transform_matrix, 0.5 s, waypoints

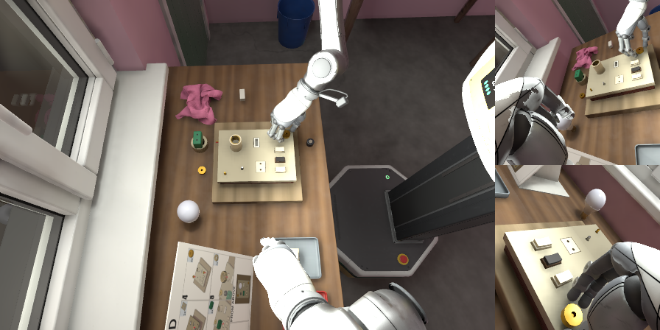R 480 -128 85, -1 0 -100, 85 53 -1, 33, tips 15 26 134, 25 75 136, 7 76 135, -11 43 71. L 531 268 288, 0 0 -100, -51 86 1, 73, tips 9 10 133, 16 -111 135, 7 -47 80, -11 -43 71. Base. Camera 578 290 871, 2 -37 -93, -100 0 -3
right matrix: -0.525 0.851 -0.013 0.480 0.851 0.525 0.005 -0.128 0.011 -0.009 -1.000 0.085; gripper: 0.033; thumb: 0.015 0.026 0.134; index: 0.025 0.075 0.136; middle: 0.007 0.076 0.135; ring: -0.011 0.043 0.071
left matrix: -0.861 -0.508 -0.003 0.531 -0.508 0.861 0.005 0.268 0.001 0.006 -1.000 0.288; gripper: 0.073; thumb: 0.009 0.010 0.133; index: 0.016 -0.111 0.135; middle: 0.007 -0.047 0.080; ring: -0.011 -0.043 0.071
base: 0.000 0.000 0.000

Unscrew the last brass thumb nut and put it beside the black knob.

right matrix: -0.044 0.999 0.000 0.478 0.999 0.044 -0.003 -0.128 -0.003 0.000 -1.000 0.083; gripper: 0.004; thumb: 0.016 0.035 0.134; index: 0.025 0.066 0.136; middle: 0.007 0.066 0.135; ring: -0.011 0.044 0.070
left matrix: -0.861 -0.509 -0.004 0.531 -0.509 0.861 0.004 0.268 0.001 0.006 -1.000 0.288; thumb: 0.008 0.010 0.133; index: 0.016 -0.112 0.135; middle: 0.007 -0.047 0.081; ring: -0.010 -0.043 0.071
